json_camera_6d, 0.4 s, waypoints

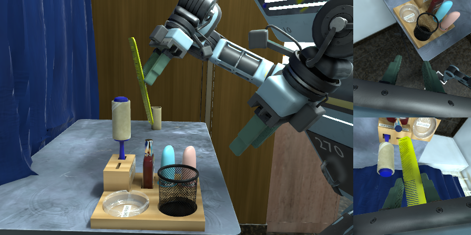R -69 -91 720, -55 83 -6, 43 22 -87, 36. L 110 38 485, -45 67 59, 70 -15 70, 42. Base. Camera 373, 3 -97 -24
{"right": {"position": [-0.069, -0.091, 0.720], "rotation": [0.712, 0.510, 0.482, 0.431, 0.225, -0.874], "gripper": 0.036}, "left": {"position": [0.110, 0.038, 0.485], "rotation": [-0.562, -0.724, 0.401, 0.696, -0.151, 0.702], "gripper": 0.042}, "base": [0.000, 0.000, 0.000]}

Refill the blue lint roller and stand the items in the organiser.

{"right": {"position": [-0.115, -0.033, 0.708], "rotation": [0.641, 0.746, 0.181, 0.002, 0.235, -0.972], "gripper": 0.033}, "left": {"position": [0.109, 0.038, 0.486], "rotation": [-0.562, -0.724, 0.401, 0.696, -0.152, 0.702], "gripper": 0.042}, "base": [0.000, 0.000, 0.000]}
